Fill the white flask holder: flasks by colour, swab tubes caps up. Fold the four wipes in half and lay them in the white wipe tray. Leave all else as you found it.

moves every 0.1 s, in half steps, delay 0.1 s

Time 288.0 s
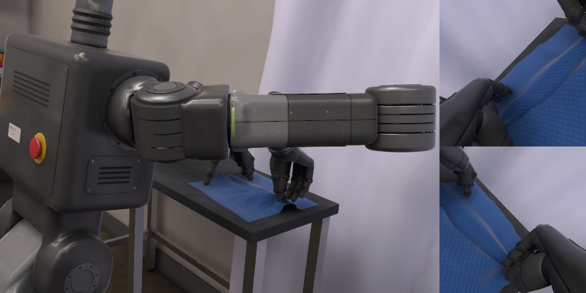C516 R544602517500600500560500580000t516537623i521550625m505549624r488547622l472549609e569537430 L516608552501600500413501452096t515514622i521394624m504388624r487394621l472397603e433572590

Lm501513502
Lt500495501m500513502
Li500499500m500513502
Lt500496501m500513502
Lm500513502
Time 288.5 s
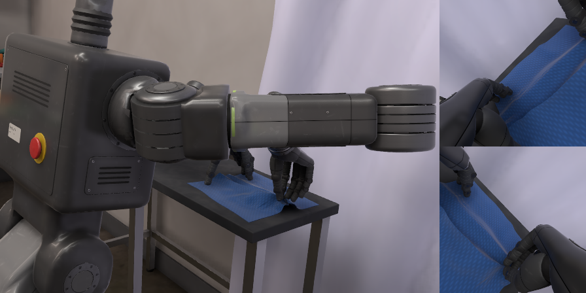C516 R544602517500600500560500580000t516537623i521550625m505549624r488547622l472549609e569537430 L516608552501600500413501452096t515510623i521395625m504391625r487394621l472397603e433572590

Lm500513502
L495504497t500496501
Lm500512502
Lt500497500
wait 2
Lt500500499
hold
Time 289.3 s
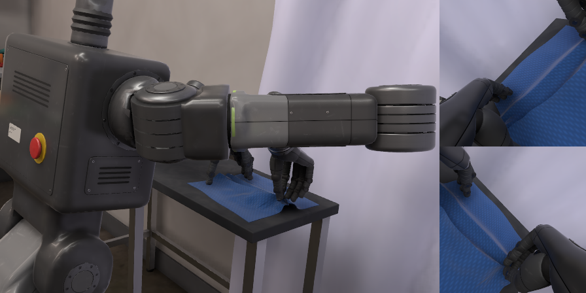C516 R544602517500600500560500580000t516537623i521550625m505549624r488547622l472549609e569537430 L516608552501600501413501452096t515508623i521396625m504395625r487394621l472397603e433572590

Lm500509502
Lt500502501
Lt500503501
Lm501508501
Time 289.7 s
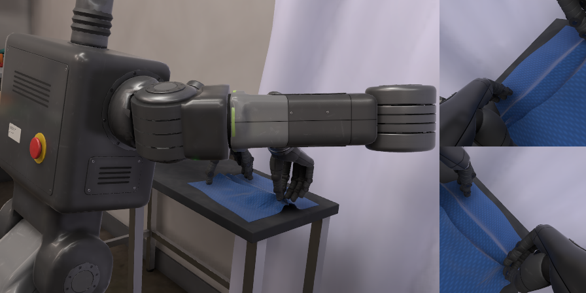C516 R544602517500600500560500580000t516537623i521550625m505549624r488547622l472549609e569537430 L516607552501600501413502452096t515509623i521396625m504395626r487394621l472397603e433572590

Lt500502499
Lt500502499
Lt500503499m500507501
Lt500502500m500507501
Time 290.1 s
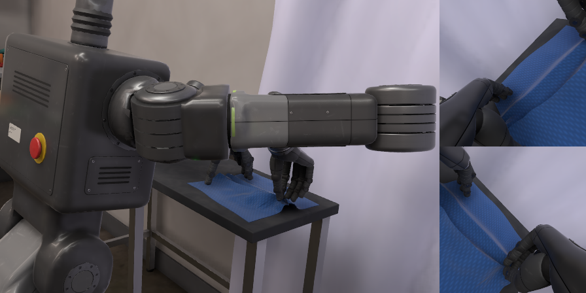C516 R544602517500600500560500580000t516537623i521550625m505549624r488547622l472549609e569537430 L516607552501600501413502451096t515511623i521396625m504395626r487394621l472397603e433572590

hold
Lt500499501m500506501
hold
hold
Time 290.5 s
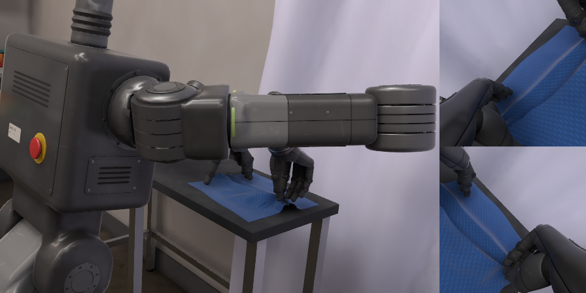C516 R544602517500600500560500580000t516537623i521550625m505549624r488547622l472549609e569537430 L516608552501600501413502452096t515513623i521396625m504395626r487394621l472397603e433572590

L496504499
hold
L496506499
Lm500505500
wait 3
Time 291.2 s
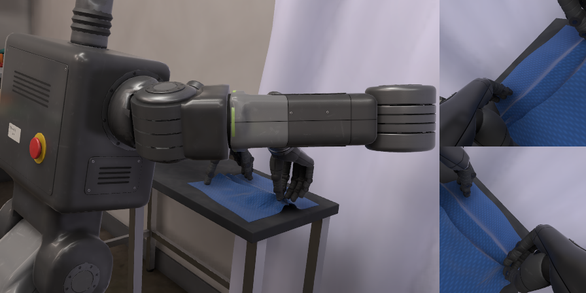C516 R544602517500600500560500580000t516537623i521550625m505549624r488547622l472549609e569537430 L516608552501600501412501452096t515512623i521396625m504394625r487394621l472397603e433572590

hold
Lm501505501
Lm501505502
hold
hold
hold
Lm500504501
hold
hold
hold
hold
hold
Lm499503501
hold
hold
hold
hold
hold
hold
Lm500503501
hold
hold
hold
hold
Lm500502501
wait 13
L501504502
L503504505
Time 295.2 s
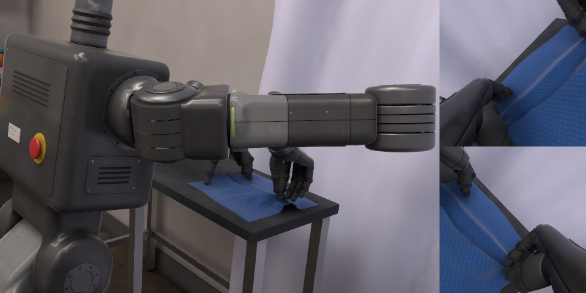C516 R544602517500600500560500580000t516537623i521550625m505549624r488547622l472549609e569537430 L516608552501600501412501452096t515512623i521396625m504394625r487394621l472397603e433572590

L506504509m501501500
L509504510
L506502507503500497500m500497500
L501498504508500492500m499494500
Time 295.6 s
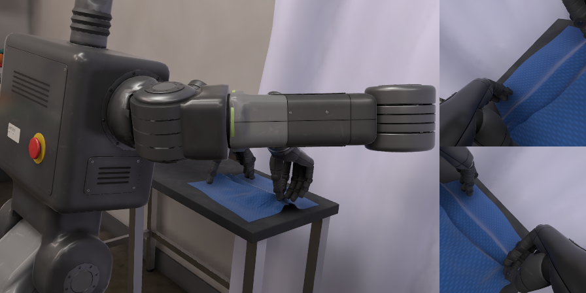C516 R544602517500600500560500580000t516537623i521550625m505549624r488547622l472549609e569537430 L517607554501600501412501452096t515512623i521396625m505400626r487394621l472397603e433571590

L496494499513500486500m499494500
L493494496514500484500m499498500
L495500497511500489500t499498501
L498504501505500495500t499497501
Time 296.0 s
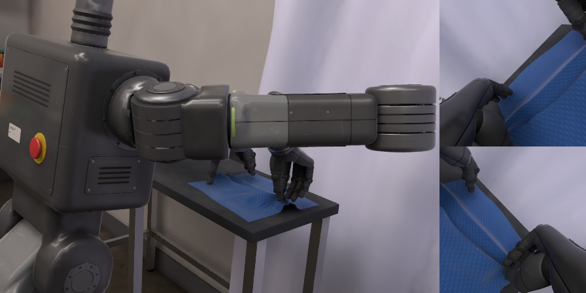C516 R544602517500600500560500580000t516537623i521550625m505549624r488547622l472549609e569537430 L517606554511599509413514452096t516514622i521396625m504393626r487394621l472397603e432572590

L498506501
hold
L494504500t499496501
L491504496t499495501
L488504493
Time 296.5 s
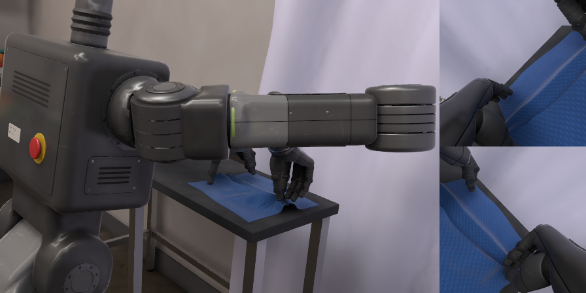C516 R544602517500600500560500580000t516537623i521550625m505549624r488547622l472549609e569537430 L517606554511599509413514452096t515514622i521396625m504393626r487394621l472397603e432573590

L487504491
L485504491
L485506490
L482506488t501503499
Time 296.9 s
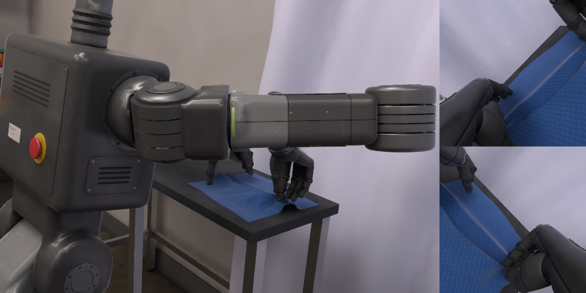C516 R544602517500600500560500580000t516537623i521550625m505549624r488547622l472549609e569537430 L516606552511599510413515452096t514507624i521396625m504393626r487394621l472397603e431573590

L482506486t502503499
L482506486t503505499
L481508484t504507499
L482506486t505508499
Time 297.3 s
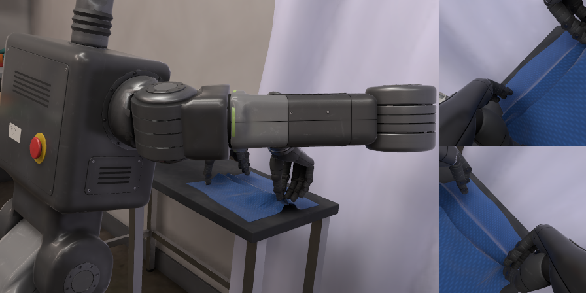C516 R544602517500600500560500580000t516537623i521550625m505549624r488547622l472549609e569537430 L513606550512599510413515452091t513500624i521396625m504393626r487394621l472397603e431574590

L484508486
L487508491t506509499
hold
Lt507510498
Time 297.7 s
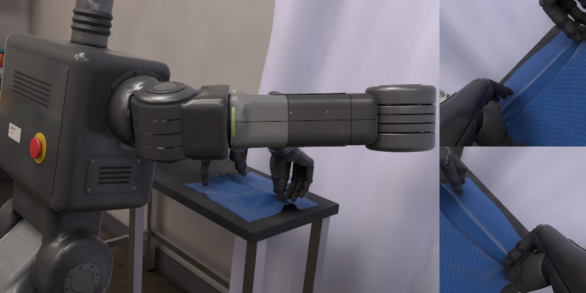C516 R544602517500600500560500580000t516537623i521550625m505549624r488547622l472549609e569537430 L511606549512599510413515452089t514498625i521396625m504393626r487394621l472397603e431574590

L494508493
Lt507511498
Lt508511499
Lt508510499
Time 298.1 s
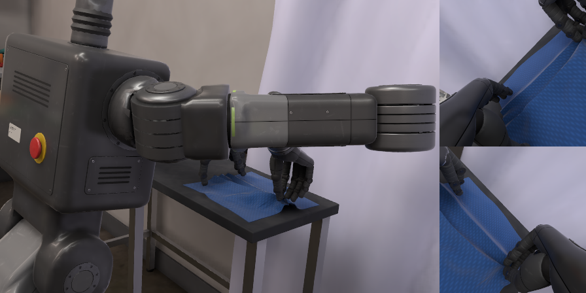C516 R544602517500600500560500580000t516537623i521550625m505549624r488547622l472549609e569537430 L511606549511599510413515453089t514498624i521396625m504393626r487394621l472397603e431575590

hold
Lt509510498
hold
hold
Lt509510499
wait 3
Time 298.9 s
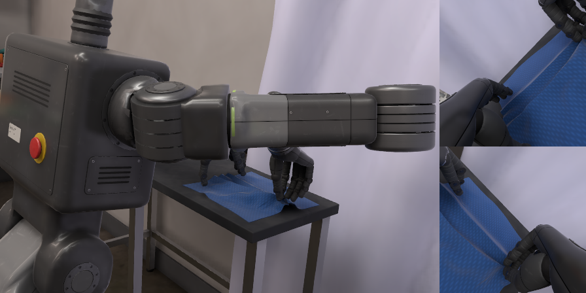C516 R544602517500600500560500580000t516537623i521550625m505549624r488547622l472549609e569537430 L511606549511599510413515453090t517500625i521396625m504393626r487394621l472397603e431574590

hold
Lt508509498
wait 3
Lt506508498
hold
Lt505508498
hold
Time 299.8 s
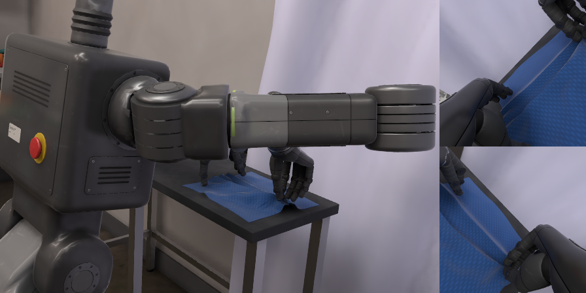C516 R544602517500600500560500580000t516537623i521550625m505549624r488547622l472549609e569537430 L511606549511599510413515453091t517500624i521396625m504393626r487394621l472397603e431574590

Lt504508498
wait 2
Lt503508499
Lt501508499
Lt503508499
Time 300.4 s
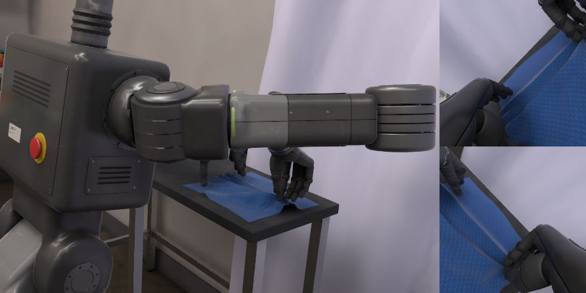C516 R544602517500600500560500580000t516537623i521550625m505549624r488547622l472549609e569537430 L511606549511599510413515453091t516501624i521396625m504393626r487394621l472397603e431575590

Lt501508498
Lt504509498
Lt502509498
L495506497t504509498
Lt501509498
Lt504510498
Lt501509498
Lt503509498
Lt502508498
Lt501508497
hold
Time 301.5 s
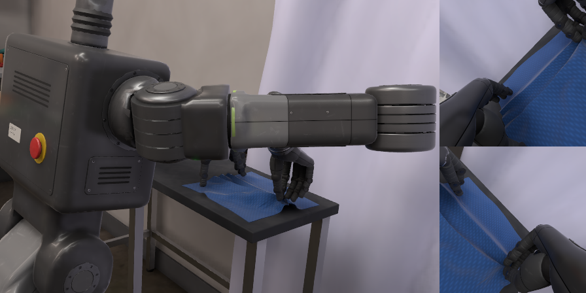C516 R544602517500600500560500580000t516537623i521550625m505549624r488547622l472549609e569537430 L511606549512599510413515452095t516504624i521396625m504393626r487394621l472397603e431575590

hold
Lt500506498
Lt502506499
Lt499505499
Lt502505499
L495502497t501504499
Lt503505499
L492500494t500505499
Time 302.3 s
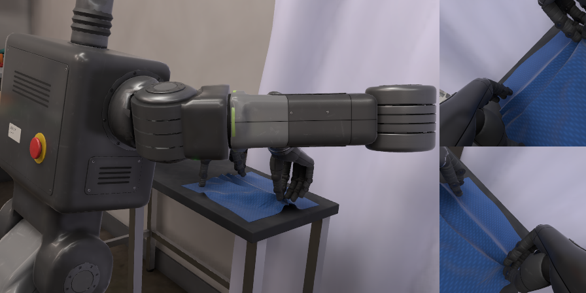C516 R544602517500600500560500580000t516537623i521550625m505549624r488547622l472549609e569537430 L511606548511599510413515452096t517506623i521396625m504393626r487394621l472397603e431575590

L490502492t502505498
L489502490t502505498
L487502491t501505498
L487502489t502505499
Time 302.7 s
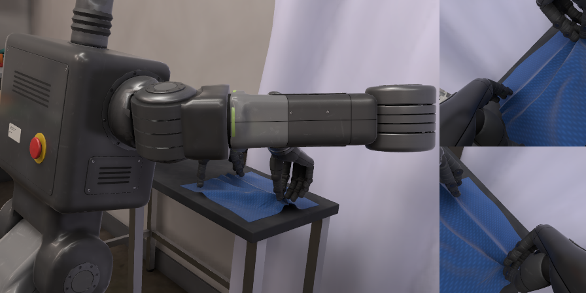C516 R544602517500600500560500580000t516537623i521550625m505549624r488547622l472549609e569537430 L510606548512599510413515452096t517508623i521396625m504393626r487394621l472397603e430575590

L487502491t499503499
L489502490t501503499
L489504490
Lt502505499
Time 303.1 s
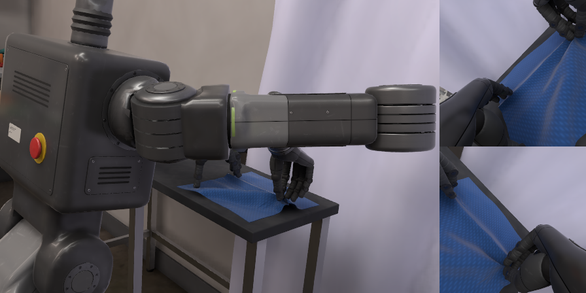C516 R544602517500600500560500580000t516537623i521550625m505549624r488547622l472549609e569537430 L508606546512599510413515452096t517508623i521396625m504393626r487394621l472397603e430576589

Lt499505498
Lt501506498
Lt501507498
Lt500507498
Lt502506498
Lt500506498
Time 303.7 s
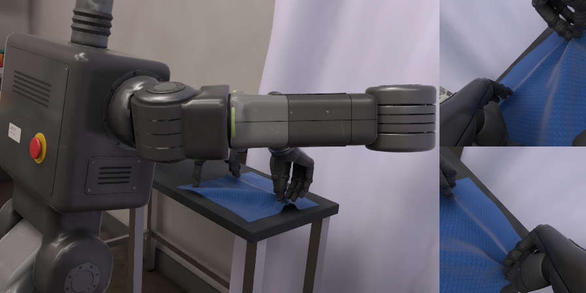C516 R544602517500600500560500580000t516537623i521550625m505549624r488547622l472549609e569537430 L507606545512599510413515452096t517508623i521396625m504393626r487394621l472397603e430576589

Lt502505498
L498496499t499505498
L498492499t502506498
L498488499t499504499
L498486499t499500502
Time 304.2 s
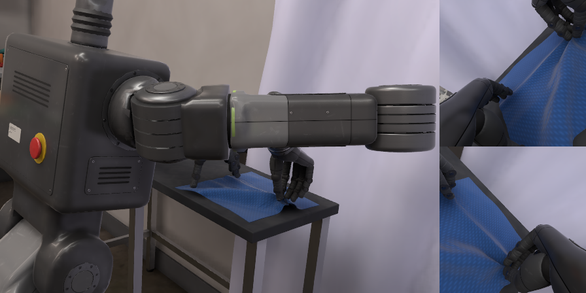C516 R544602517500600500560500580000t516537623i521550625m505549624r488547622l472549609e569537430 L507606545511599510413515452096t517513621i521396625m504393626r487394621l472397603e431576589

L498486499t497498502
Lt499498502
Lt499499500
hold
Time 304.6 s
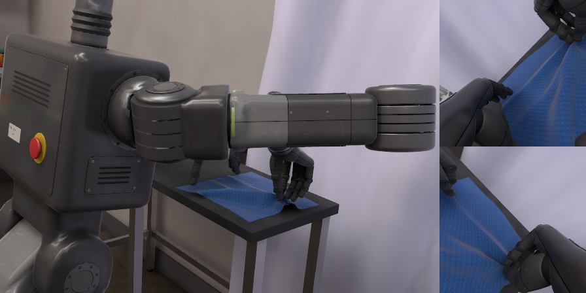C516 R544602517500600500560500580000t516537623i521550625m505549624r488547622l472549609e569537430 L507604545512599510413515452096t515512623i521396625m504393626r487394621l472397603e431575589

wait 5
Lt500498501i500501500m500501499r500501500l500501501
L503498503499500502500t500488502i500506501m500506500r500507500l500505503
L506496507499500504500t500482502i500511501m500512500r500512500l500509505
L513494509498500507500t500485501m500512500r500512500
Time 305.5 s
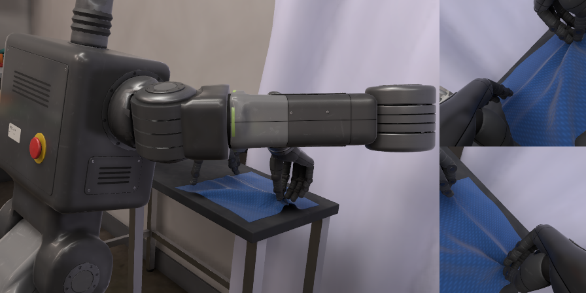C516 R544602517500600500560500580000t516537623i521550625m505549624r488547622l472549609e569537430 L507604545511599510413514452096t515510624i521400626m504395625r487396622l472398604e431575589

L516494512496498507500t500491500m500511500r500512500l501509504
L518494514494498508500i500505499m500504500r500505500
L516494514494500510500i500501499m500505500r500505500
L518496514496500509500i500502500m500504500r500502500
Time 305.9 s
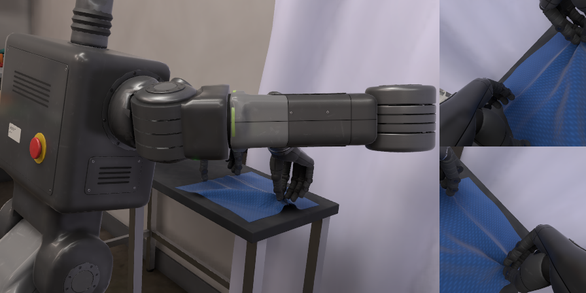C516 R544602517500600500560500580000t516537623i521550625m505549624r488547622l472549609e569537430 L510603548506600507413508451070t515494625i521409626m504409626r487410621l473409609e433573590

L516498512496500507500t500501500i500498500m500500499
L511506510497500505500t500495500i500502500m500500499
L506512507497500505500t499500500i500501500m500501500
L501514502i500503500
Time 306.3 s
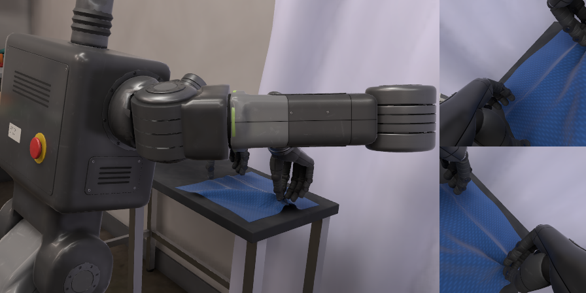C516 R544602517500600500560500580000t516537623i521550625m505549624r488547622l472549609e569537430 L514603550500600504413502451068t515493625i521410626m504410625r487412621l473410609e435572589

L500510500500500500500t500497500i500501500m500502501
Lt500501500m500501500
L498502499t500498500m500501500
L498500499t500503500i500501500
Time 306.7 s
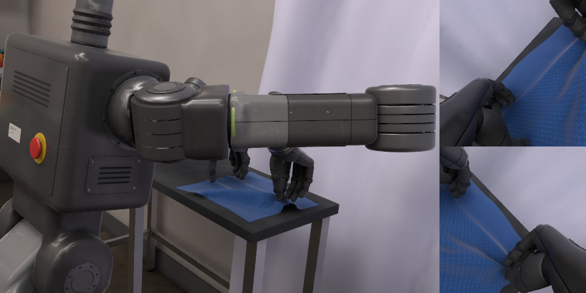C516 R544602517500600500560500580000t516537623i521550625m505549624r488547622l472549609e569537430 L514606551499600503413500451064t515491625i521412626m504413625r487412622l473410609e435573589

hold
hold
hold
L498502499m500499500
L498504499
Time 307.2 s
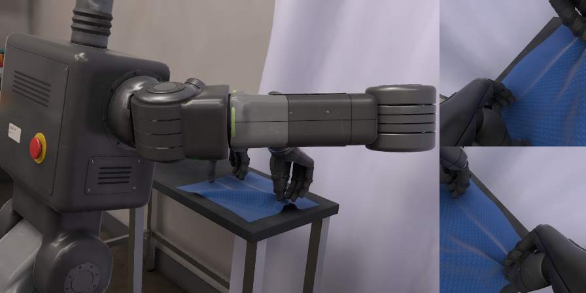C516 R544602517500600500560500580000t516537623i521550625m505549624r488547622l472549609e569537430 L514606551499600503413500451065t515493625i521413626m504413625r487412622l473410609e435573589

L498506501
L498506501
L498506501t500498500m500501500r500505500l500504500
L498506501t500493500i500502500m500502500l500505500
